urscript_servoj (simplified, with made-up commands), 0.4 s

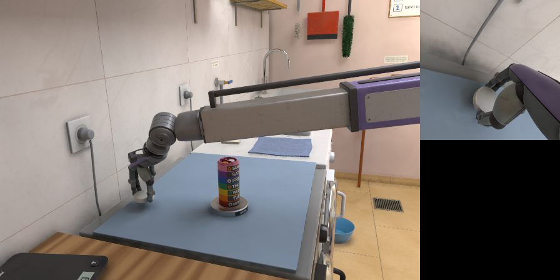R joints -28 83 299 -26 -55 48, 847 356 901, 0 0 -100, 98 -18 0, 50, tips 15 13 122, 24 77 123, 6 78 123, -8 29 70, -16 30 60. Torso joints 699. Base. Camera 162 930 1307, 58 -76 -28, -80 -60 -4
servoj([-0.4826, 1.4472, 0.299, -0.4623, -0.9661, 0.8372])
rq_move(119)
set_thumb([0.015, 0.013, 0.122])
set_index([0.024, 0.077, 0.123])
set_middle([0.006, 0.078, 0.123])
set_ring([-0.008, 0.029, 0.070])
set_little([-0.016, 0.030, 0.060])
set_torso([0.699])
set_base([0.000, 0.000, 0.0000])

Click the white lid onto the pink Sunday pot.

servoj([-0.4794, 1.5089, 0.229, -0.4430, -1.0223, 0.8014])
rq_move(159)
set_thumb([0.017, 0.036, 0.117])
set_index([0.022, 0.061, 0.121])
set_middle([0.006, 0.068, 0.120])
set_ring([-0.008, 0.028, 0.065])
set_little([-0.017, 0.031, 0.057])
